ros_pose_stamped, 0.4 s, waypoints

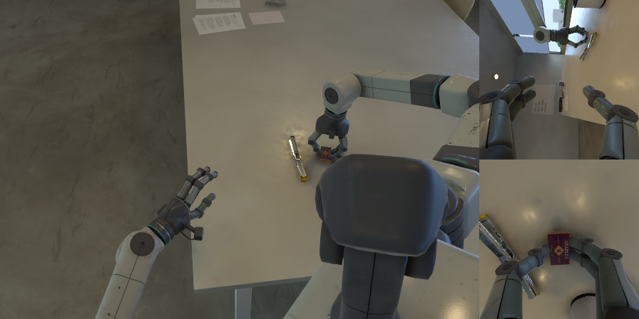R 392 -659 19, 0 0 -100, -89 -46 0, 27, tips 0 -22 145, 12 22 146, -12 22 146. L 511 -261 152, 0 -100 -1, 0 1 -100, 74, tips 0 46 146, 12 -45 147, -12 -45 147. Camera 90 169 905, 41 -53 -74, -79 -61 1
right_pose: {position: {x: 0.3922, y: -0.6588, z: 0.0189}, orientation: {x: 0.855, y: -0.519, z: 0.000, w: 0.000}}
right_gripper: {position: 0.0266}
right_thumb: {thumb_x: 0.0000, thumb_y: -0.0219, thumb_z: 0.1452}
right_index: {index_x: 0.0115, index_y: 0.0218, index_z: 0.1464}
right_middle: {middle_x: -0.0115, middle_y: 0.0218, middle_z: 0.1464}
left_pose: {position: {x: 0.5111, y: -0.2613, z: 0.1515}, orientation: {x: 0.000, y: -0.710, z: 0.705, w: 0.002}}
left_gripper: {position: 0.0736}
left_thumb: {thumb_x: 0.0000, thumb_y: 0.0461, thumb_z: 0.1459}
left_index: {index_x: 0.0115, index_y: -0.0446, index_z: 0.1467}
left_middle: {middle_x: -0.0115, middle_y: -0.0446, middle_z: 0.1467}

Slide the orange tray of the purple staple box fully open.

right_pose: {position: {x: 0.4012, y: -0.6319, z: 0.0632}, orientation: {x: 0.908, y: -0.420, z: 0.000, w: 0.000}}
right_gripper: {position: 0.0116}
right_thumb: {thumb_x: 0.0000, thumb_y: -0.0151, thumb_z: 0.1431}
right_index: {index_x: 0.0115, index_y: 0.0167, index_z: 0.1453}
right_middle: {middle_x: -0.0115, middle_y: 0.0168, middle_z: 0.1453}
left_pose: {position: {x: 0.5110, y: -0.2613, z: 0.1517}, orientation: {x: 0.000, y: -0.710, z: 0.705, w: 0.002}}
left_gripper: {position: 0.0737}
left_thumb: {thumb_x: 0.0000, thumb_y: 0.0452, thumb_z: 0.1461}
left_index: {index_x: 0.0115, index_y: -0.0442, index_z: 0.1467}
left_middle: {middle_x: -0.0115, middle_y: -0.0442, middle_z: 0.1467}
